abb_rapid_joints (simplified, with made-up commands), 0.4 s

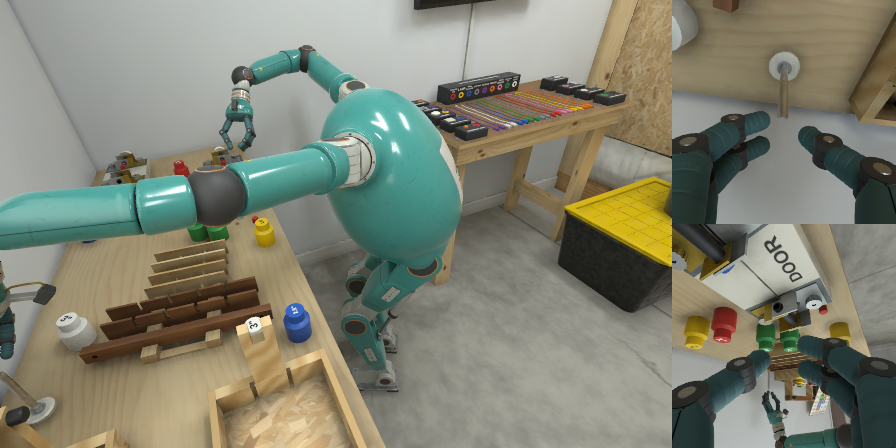R joints 121 81 -82 116 -47 49 52, 448 -55 1031, 0 71 -71, -100 0 0, 22, tips 0 -20 145, 12 19 146, -12 19 147. L joints 113 92 -88 42 -80 77 100, 550 710 1008, 29 20 -94, -58 82 0, 22, tips 0 20 145, 12 -19 146, -12 -19 147. Torso joints 400. Base. Camera -38 946 1443, 15 -80 -57, -99 -13 -7
T_ROB_R: MoveAbsJ [120.9,80.6,-81.9,116.5,-46.9,49.2,51.5], v10, fine, tool0;
T_ROB_R: g_MoveTo 21.6;
T_ROB_R: Set_thumb [0.0,-19.9,145.3];
T_ROB_R: Set_index [11.5,18.8,146.3];
T_ROB_R: Set_middle [-11.5,18.8,146.6];
T_ROB_L: MoveAbsJ [112.9,92.3,-88.4,41.8,-80.3,77.3,100.1], v10, fine, tool0;
T_ROB_L: g_MoveTo 22.3;
T_ROB_L: Set_thumb [0.0,20.3,145.0];
T_ROB_L: Set_index [11.5,-19.2,146.4];
T_ROB_L: Set_middle [-11.5,-19.0,147.0];
Set_torso [399.7];
Set_base [0.0,0.0,0.0];

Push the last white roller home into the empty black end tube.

T_ROB_R: g_MoveTo 22.2;
T_ROB_R: Set_thumb [0.0,-19.3,145.5];
T_ROB_R: Set_index [11.5,19.1,146.4];
T_ROB_R: Set_middle [-11.5,19.2,146.7];
T_ROB_L: MoveAbsJ [111.9,93.0,-88.4,43.5,-79.9,76.3,101.1], v20, fine, tool0;
T_ROB_L: g_MoveTo 22.5;
T_ROB_L: Set_thumb [0.0,21.0,145.0];
T_ROB_L: Set_index [11.5,-19.8,146.5];
T_ROB_L: Set_middle [-11.5,-19.1,147.2];
